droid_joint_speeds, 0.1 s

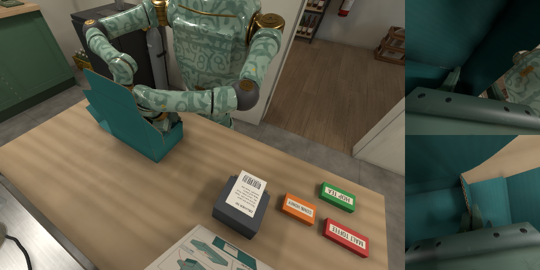R joints 89 35 -92 108 88 -96 104, 529 -132 33, 37 0 -93, 2 -100 1, 2. L joints 84 13 -82 74 153 -140 48, 443 69 39, -50 9 -86, -82 -37 43, 55. Torso joints 285. Base. Camera 829 408 550, -58 -33 -74, -52 86 2

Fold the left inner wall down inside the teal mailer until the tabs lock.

[0.00, 0.00, 0.00, 0.02, 0.00, -0.01, 0.01, 1.00, 0.05, 0.05, -0.01, 0.15, -0.08, 0.03, 0.07, 0.52, 0.000, 0.000, 0.000, 0.00]
